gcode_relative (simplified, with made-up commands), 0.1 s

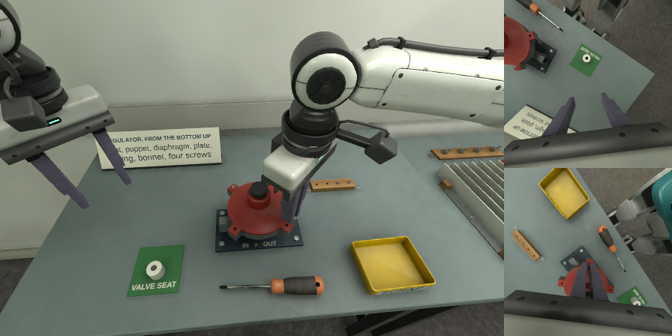R 379 -71 135, 0 0 -100, -76 65 0, 8. L 403 267 177, 0 0 -100, -70 71 0, 64. Base. Head 0 46. Camera 150 0 488, 70 0 -72, 0 -100 0

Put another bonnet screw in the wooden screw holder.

T1 G91 G1 X16.1 Y-12.7 Z1.3 A0.0 B0.0 C0.0 S0.0
